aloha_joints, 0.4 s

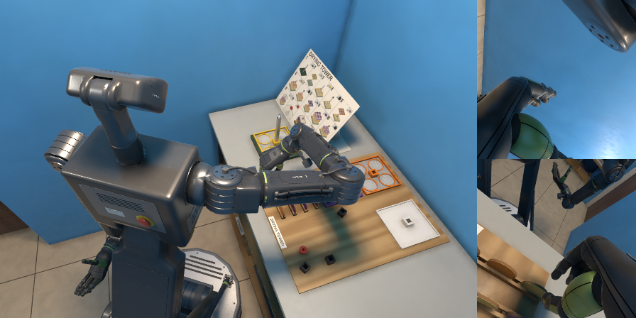R joints 72 68 -93 100 118 -73 -104, 358 -283 884, 7 4 -100, -56 83 -1, 10, tips 15 29 124, 15 65 126, 6 43 74, -10 41 66, -21 39 59. L joints 8 17 -120 27 117 -98 -7, -144 284 701, -64 16 75, 77 15 62, 96, tips 15 12 123, 21 -106 124, 4 -106 125, -13 -107 122, -28 -104 102. Torso joints 458. Base. Camera -364 -386 1854, 61 19 -77, 29 -96 -1
[0.144, 0.302, -2.091, 0.463, 2.047, -1.719, -0.118, 1.00, 0.015, 0.012, 0.123, 0.021, -0.106, 0.124, 0.004, -0.106, 0.125, -0.013, -0.107, 0.122, -0.028, -0.104, 0.102, 1.260, 1.183, -1.615, 1.740, 2.066, -1.266, -1.811, 0.10, 0.015, 0.029, 0.124, 0.015, 0.065, 0.126, 0.006, 0.043, 0.074, -0.010, 0.041, 0.066, -0.021, 0.039, 0.059, 0.458, 0.000, 0.000, 0.000]

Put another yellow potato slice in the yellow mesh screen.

[0.144, 0.302, -2.091, 0.463, 2.047, -1.719, -0.118, 1.00, 0.015, 0.012, 0.123, 0.021, -0.106, 0.124, 0.004, -0.106, 0.125, -0.013, -0.107, 0.122, -0.028, -0.104, 0.102, 1.247, 1.200, -1.612, 1.745, 2.079, -1.265, -1.830, 0.10, 0.015, 0.028, 0.124, 0.015, 0.065, 0.126, 0.006, 0.043, 0.074, -0.010, 0.041, 0.066, -0.021, 0.039, 0.059, 0.458, 0.000, 0.000, 0.000]
